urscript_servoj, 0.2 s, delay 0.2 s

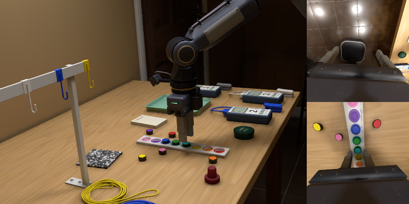R joints 19 44 -29 67 5 60 41, 491 -534 41, 0 0 -100, -99 -14 0, 32. L joints -43 44 -8 62 -11 87 38, 478 -57 264, 0 0 -100, 0 -100 0, 110. Torso joints 470. Camera 1248 -29 429, -74 -60 -31, -61 79 -7
servoj([0.3364, 0.7723, -0.5022, 1.1628, 0.0828, 1.0452, 0.7241]) # right
rq_move(180) # right
servoj([-0.7437, 0.7608, -0.1321, 1.0802, -0.1890, 1.5182, 0.6687]) # left
rq_move(0) # left
set_torso([0.470])

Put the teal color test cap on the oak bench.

servoj([0.3462, 0.7876, -0.4984, 1.1606, 0.0871, 1.0320, 0.7202]) # right
